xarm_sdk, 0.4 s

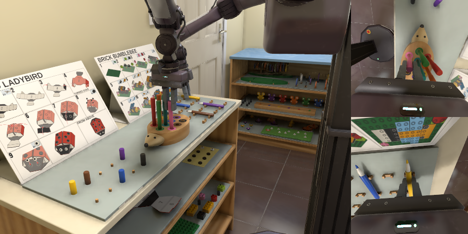R 491 -426 31, -21 4 -98, -19 -98 0, 13. L 423 28 137, 0 0 -100, 98 -20 0, 15. Base. Camera 108 920 468, 29 -88 -36, -95 -30 -3
right.set_servo_cartesian([491.5, -425.9, 30.6, -179.9, 12.6, -11.2])
right.set_gripper_position(97)
left.set_servo_cartesian([422.7, 27.6, 136.9, -180.0, -0.2, 78.5])
left.set_gripper_position(117)
base.move(0.0, 0.0, 0.0)

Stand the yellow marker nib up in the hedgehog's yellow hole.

right.set_servo_cartesian([484.9, -398.0, 79.7, -176.7, 0.8, -5.6])
right.set_gripper_position(0)
left.set_servo_cartesian([421.3, 27.0, 136.4, -180.3, 0.0, 78.5])
left.set_gripper_position(202)
